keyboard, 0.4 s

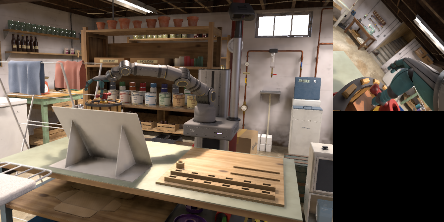R -382 159 1489, -40 91 9, -90 -41 17, 78, tips 13 -8 104, 18 83 105, 3 82 105. Base. Camera 461, 0 17 99, 100 -1 0

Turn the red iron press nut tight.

> a8 w51 x5 thumb 1 3 1
